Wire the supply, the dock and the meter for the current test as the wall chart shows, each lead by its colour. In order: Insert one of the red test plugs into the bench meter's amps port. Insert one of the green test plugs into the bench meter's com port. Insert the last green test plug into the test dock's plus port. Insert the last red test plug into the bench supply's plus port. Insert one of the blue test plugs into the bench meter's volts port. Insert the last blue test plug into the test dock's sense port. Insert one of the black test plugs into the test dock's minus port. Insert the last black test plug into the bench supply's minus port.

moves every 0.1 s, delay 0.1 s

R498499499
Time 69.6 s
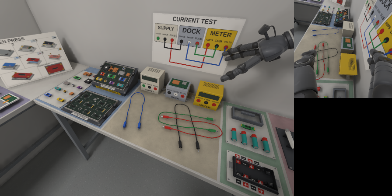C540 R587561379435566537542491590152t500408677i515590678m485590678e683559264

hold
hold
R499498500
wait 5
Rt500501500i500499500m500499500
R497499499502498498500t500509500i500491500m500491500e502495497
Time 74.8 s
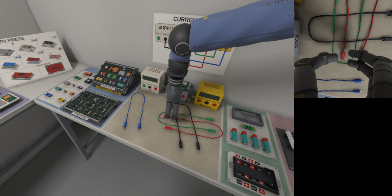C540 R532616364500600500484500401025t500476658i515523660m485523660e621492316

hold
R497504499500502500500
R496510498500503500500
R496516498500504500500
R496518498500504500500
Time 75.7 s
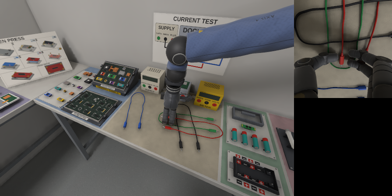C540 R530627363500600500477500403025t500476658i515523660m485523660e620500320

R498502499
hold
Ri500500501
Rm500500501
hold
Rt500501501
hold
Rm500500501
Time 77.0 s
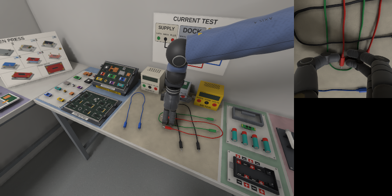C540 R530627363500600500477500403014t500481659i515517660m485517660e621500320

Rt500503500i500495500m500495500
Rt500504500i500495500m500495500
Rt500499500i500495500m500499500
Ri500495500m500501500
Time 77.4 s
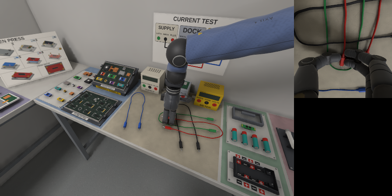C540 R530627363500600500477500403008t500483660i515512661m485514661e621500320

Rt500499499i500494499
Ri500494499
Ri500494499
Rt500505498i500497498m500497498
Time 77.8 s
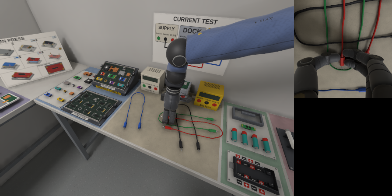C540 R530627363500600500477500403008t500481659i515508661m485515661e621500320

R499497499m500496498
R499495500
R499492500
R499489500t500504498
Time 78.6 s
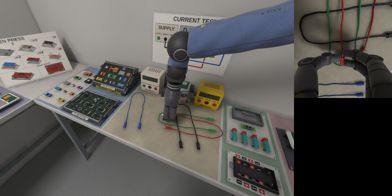C540 R530621363500600500477500403006t500483659i515508660m485513660e621496318

hold
hold
hold
R499495499500501500500
R500490499501503500500
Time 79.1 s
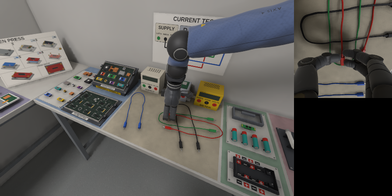C540 R530621363500600500477500403006t500483659i515508660m485513660e621496318

R504483500505508502500
R509476501509514504500
R515473501513521506500e537494471
R518475501516527508500e540497468
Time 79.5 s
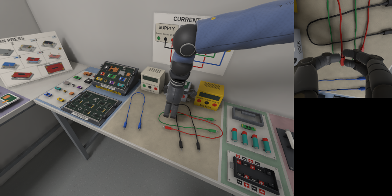C540 R534613363496599510461508408005t500483659i515508660m485513660e632493309

R518481502518529509500e538503471
R519488502518530509500e531505476
R519494503515530509500e523505482
R519498503511530509500
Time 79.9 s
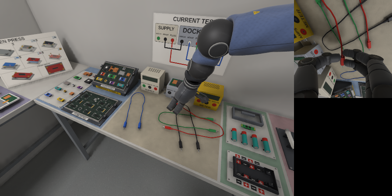C540 R542606365494593537424520438005t500483659i515508660m485513660e644493299

R519499504505529511500
R519499505500528513500
R520499505496528515500
R521500505492527517500e527518480
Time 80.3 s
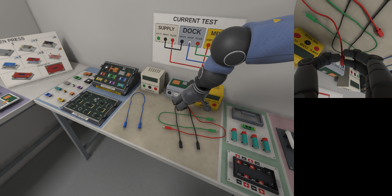C540 R551606368496590544403507477005t500483659i515508660m485513660e652498294

R521503505490526521500e536527473
R521506505488525524500e541537469
R521511505488524526500e541545467
R519516504489521525500
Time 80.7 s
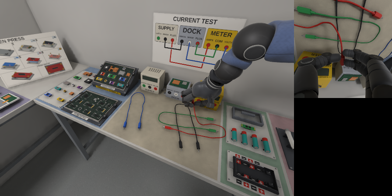C540 R559608370484592535403479513005t500483659i515508660m485513660e663507286

R514517503492516520500
R509515502494510514500
R503510501497505508500
R500506500
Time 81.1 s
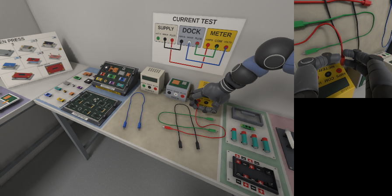C540 R565615371465589528420456540005t500483659i515508660m485513660e675524275

R498502500500500501500
hold
hold
R499499499
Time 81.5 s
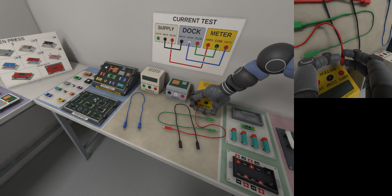C540 R566617371462588528422453542005t500483659i515508660m485513660e677527274

hold
hold
hold
R501499503
R503499507
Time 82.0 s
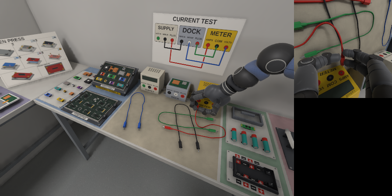C540 R566617372462588528422453542005t500483659i515508660m485513660e677527274

R505500509
R505500509501500499500
R504500508
R502500505
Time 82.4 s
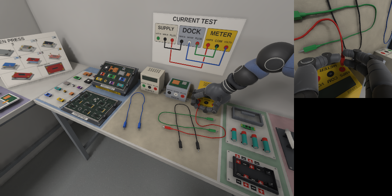C540 R569617376463588529422453542005t500483659i515508660m485513660e676528275

R500500504
R499501504e501501500
R499502504e500500501
R499502504
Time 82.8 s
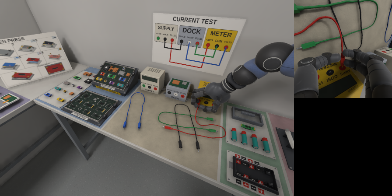C540 R569618377463588529422453542005t500483659i515508660m485513660e676528276

hold
R500499501
R501498501
R501497501
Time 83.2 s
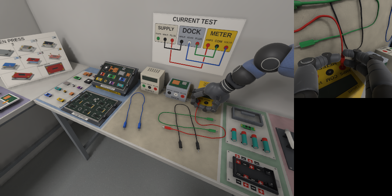C540 R570619378463588529422453542005t500483659i515508660m485513660e675528276

hold
hold
Rt500505498i500496498m500496498
hold
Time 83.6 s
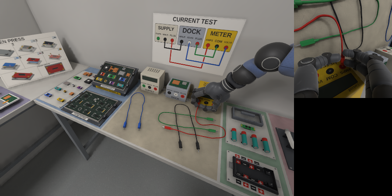C540 R570619379463588529422453542005t500483659i515508660m485513660e675528276

Rt500506497i500495498m500495498
hold
Ri500494497m500494497
R499499500t500507497
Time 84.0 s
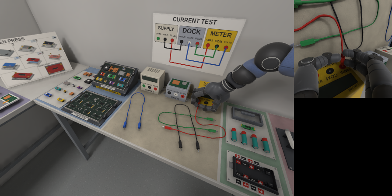C540 R570619379463588529422453542004t500484659i515508660m485513660e675528276

hold
R500499502t500508496i500493497m500493497
R501499504i500492496m500492496
R502499506501499500500t500509495
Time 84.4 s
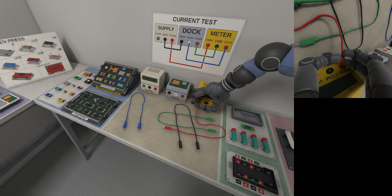C540 R570619379463588529422453541004t500484659i515508661m485513661e675528277

R502499507i500491495m500491496
R503499507
R503499508500500499500t500510495
R503499508t500511495i500490495m500491495
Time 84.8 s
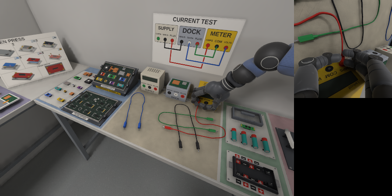C540 R571619381462588529421453540003t500484658i515508660m485513661e675529277

R503499506501499499500
Rt500512493i500489494m500490494
hold
R502498505500501500500t500513492i500488493m500489493
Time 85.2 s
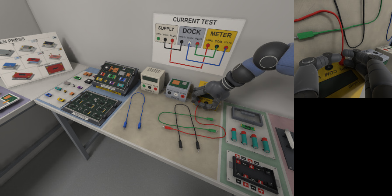C540 R571619383463588529420454539003t500485659i515507660m485512661e675528278

hold
hold
Rt500514491i500487493m500488493
R503498506
Rt500515490i500486492m500487492
R503498507
hold
Rt500517490i500485492m500486492
hold
Rt500518489i500484491m500485491
hold
Rt500519487i500483490m500484490
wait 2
R502499504
R501499501t500520486i500482489m500483489
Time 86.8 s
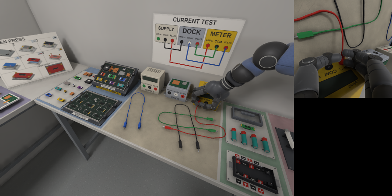C540 R572619383463588529420454539002t500485659i515507661m485512661e675529278

R500498500
R500498499t500521486m500482489
R499499499
Rt500522485i500481488m500481488
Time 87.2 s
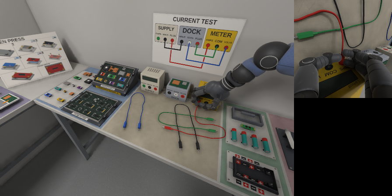C540 R571619382463588529420454539002t500485659i515507661m485512661e675529277

hold
Rt500523483i500480487m500480487
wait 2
Rt500520486i500483489m500482489
Rt500509493i500495495m500493494
R500499499t500495500i500510499m500506498
Rt500491500i500515500m500510499
Rt500489500i500516500m500511499
Rt500493500i500509500m500510500
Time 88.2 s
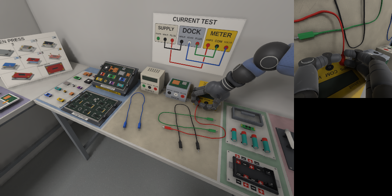C540 R572619382463588529421454539016t500480659i515517660m485518660e675529277

Rt500498499i500503500m500507500
R498498501m500505501
Rt500501500
hold
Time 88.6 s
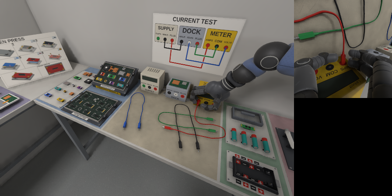C540 R572619382463588529421454539025t500476658i515523660m485524659e675529277

hold
R497498497t500505500i500495500m500497501
R496498494
R496499495i500495500m500496500
Rt500503500i500495500m500495500
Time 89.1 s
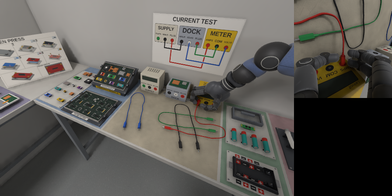C540 R571619380463588529421454539018t500480658i515519660m485522660e675529276

Ri500495500m500495500
Rt500502500i500495500m500495500
Rt500503500i500495500m500495500
Rt500503500i500495500m500495500
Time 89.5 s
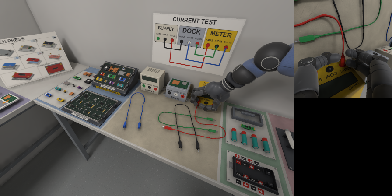C540 R571619380463588529421454539010t500483658i515514660m485517660e675529276

Rt500504500i500495500m500495500
Rt500504500i500495500m500499500
Rt500504497i500497498m500496497
R499498501t500512492i500490494m500488494
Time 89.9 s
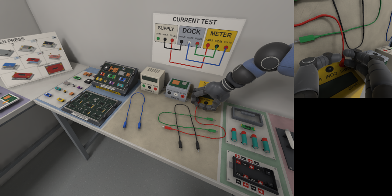C540 R571619380463588529421454539004t500486659i515509660m485514661e675529277

R500498502t500520486i500484489m500482489e499497500
R501498503t500521485i500483489m500480488e500498499
R502498505t500521485i500484490
R502498506t500521484i500484490
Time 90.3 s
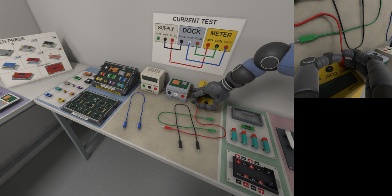C540 R571618381463588529421454539001t500487659i515506659m485513660e675528277

R503498507501499500500
R503498508m500480488
R504498509
hold
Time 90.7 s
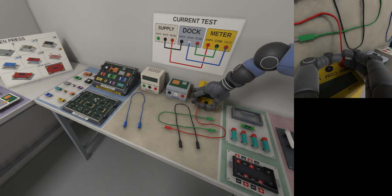C540 R571619382462588529420453538000t500487659i515506659m485513660e675528278

hold
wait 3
R502498506
R501498502
R500498500
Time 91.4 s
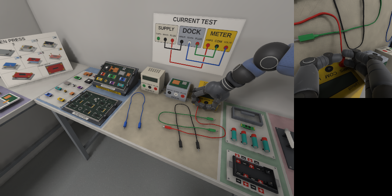C540 R571619381462588529420453538000t500487659i515506659m485513660e675528278

R499498499
R499498499
hold
R499498499
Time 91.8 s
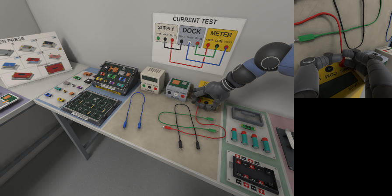C540 R571619380462588529420453538000t500487659i515506659m485513660e675528276

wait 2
Rt500519486i500487492m500482490
R499498499t500508493i500498497m500493495
Rt500495498i500512500m500505498
Rt500489500i500516501m500510499
Rt500488502i500516501m500511500
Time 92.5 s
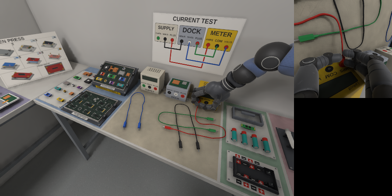C540 R571619380462588529420453538007t500484657i515512658m485515659e675528276

Rt500493501i500508501m500507501
Rt500498500m500502501
hold
Rt500501500i500499500
hold
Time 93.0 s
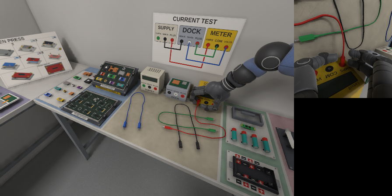C540 R571618380463588529420453538024t500476659i515523660m485523660e675528276

hold
R498495498
R497491496500501499500
R498484494499504497500
R499478492498508494500
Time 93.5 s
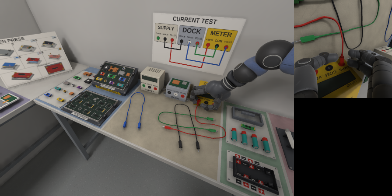C540 R570615379465589530421455541024t500476659i515522660m485523660e675525276

R500477489497514491500e488469508
R502479486496521490500e482463512
R504485483496526491500
R506492481495529494500
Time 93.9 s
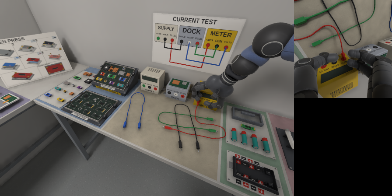C540 R573607373485593533431467564024t500476659i515522660m485523660e669511280

R507500480491529499500e488484509
R508506480487529502500e487477506
R507512481483528502500e480470510
R506515484481525501500e477475516
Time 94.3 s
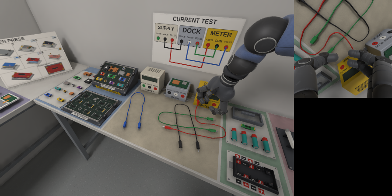C540 R577609365496598519466481592024t500476659i515522660m485523660e662501284

R504516489483519499500e480489520
R504515494487513498500e483493518
R503511499493507498500e486492512
R501505502497503499500e490492506
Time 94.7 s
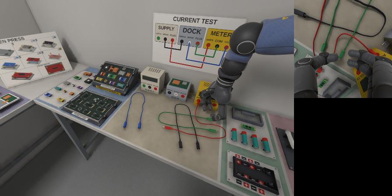C540 R579616361500600501486498599024t500476659i515522660m485523660e656497289

R499501501e496496502
hold
R499499500
hold
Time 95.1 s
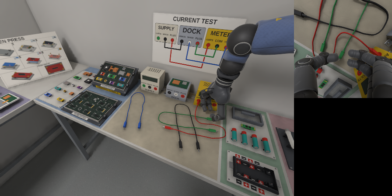C540 R579617362500600500487500599024t500476659i515522660m485523660e653494291

hold
hold
R499503499
R499508499500501500500
R498513500500502500500
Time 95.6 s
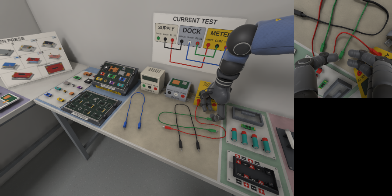C540 R579618362500600500487500599024t500476659i515522660m485523660e653496291

R498514500500503500500
R498514500
R499512500
R499508499
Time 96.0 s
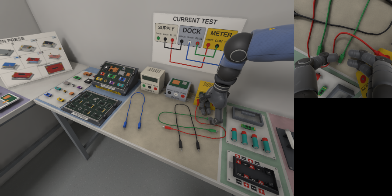C540 R579625362500600500490500600024t500476659i515522660m485523660e654500294

R499504499
R499501499
hold
hold
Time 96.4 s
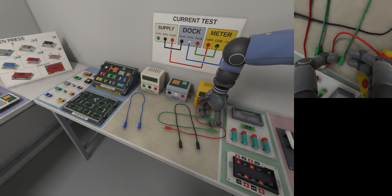C540 R579627362500600500490500600024t500476659i515522660m485523660e654501294

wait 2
R498500500t500505500i500496501m500495500
Re499500501
R499500500i500495500m500495500
Rt500503500i500494500m500495500
Rt500503500i500495500m500495500
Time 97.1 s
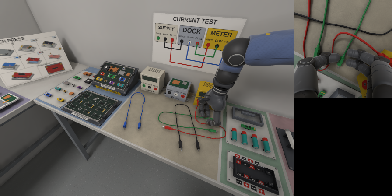C540 R579627362500600500490500599015t500481659i515518660m485518660e653501294

Rt500503500i500495500m500495500
Rt500504500i500494500m500495500
Rt500499500i500494500m500495500
Ri500494499m500494499
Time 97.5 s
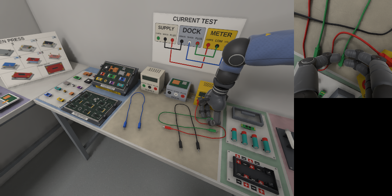C540 R579627362500600500490500600006t500484659i515512661m485512661e653501294

Ri500493499m500500499
Ri500494499
Ri500494499
R499498499t500505498i500498498m500496499
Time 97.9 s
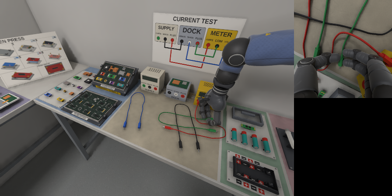C540 R579627362500600500490500600005t500481659i515507661m485511660e653501294

R499496499
R499492500t500505498i500499498m500495499
R498488500i500498498
R498486500
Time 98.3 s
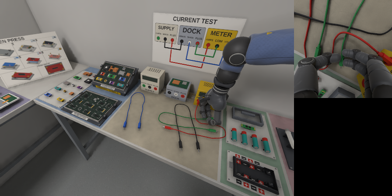C540 R579626362500600500490500600003t500483659i515507660m485510660e654500293

R499487499t500504498
R499492500
hold
hold
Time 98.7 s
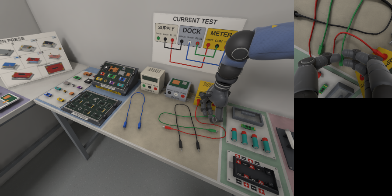C540 R579621362500600500490500600003t500483659i515507660m485510661e653498292

hold
R499498499t500505498i500496498m500495498
Rt500506497m500494497
Ri500495497
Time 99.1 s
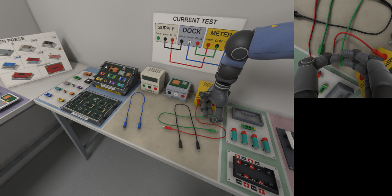C540 R579621362500600500490500600002t500484659i515507660m485510661e654498292

Rt500507496m500493496
Ri500494497
R498495498501499500500t500508496m500492496
R497490497501498500500
R497482497504493502500e506492487
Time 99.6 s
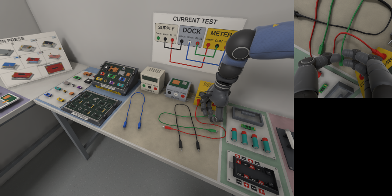C540 R579619361500600501489499599002t500484659i515506660m485510661e654497291

R496477499507487503500t500509495i500493496m500491495e513490478
R497473502511480503500e518491471
R498475505514475503500t500510494i500492495m500490495e521496468
R498481507515472501500e521501470
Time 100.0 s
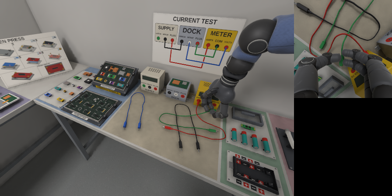C540 R578609363493599515462483591002t500484659i515506660m485510661e660492280

R498488507514471500500t500511494i500491495m500489494e520507475
R497498507511471501500e521515479
R497505507508471504500t500512493e522521481
R499512506508472506500
